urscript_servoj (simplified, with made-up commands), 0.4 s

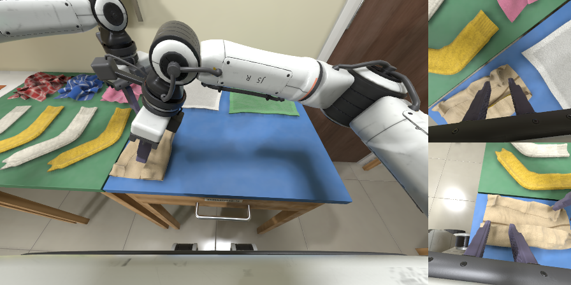R joints 88 4 -77 98 -93 74 9, 364 175 875, 1 48 -87, 100 -9 -3, 42. L joints 112 35 -111 80 107 -87 100, 536 231 858, 0 5 -100, 85 -52 -2, 41. Torso joints 219. Base. Head 0 52. Camera 146 0 1182, 62 0 -78, 0 -100 0
right: servoj([1.5282, 0.0682, -1.3476, 1.7139, -1.6316, 1.2907, 0.1656])
right: rq_move(171)
left: servoj([1.9524, 0.6069, -1.9430, 1.4028, 1.8662, -1.5160, 1.7488])
left: rq_move(174)
set_torso([0.219])
set_base([0.000, 0.000, 0.0000])
set_head([0.0013, 0.9010])

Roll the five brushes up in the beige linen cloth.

right: servoj([1.5144, -0.0770, -1.3855, 1.5893, -1.6866, 1.2370, 0.1873])
left: servoj([1.9600, 0.6088, -1.9723, 1.3848, 1.9052, -1.4826, 1.9709])
set_base([0.000, 0.000, 0.0003])
set_head([0.0035, 0.9011])
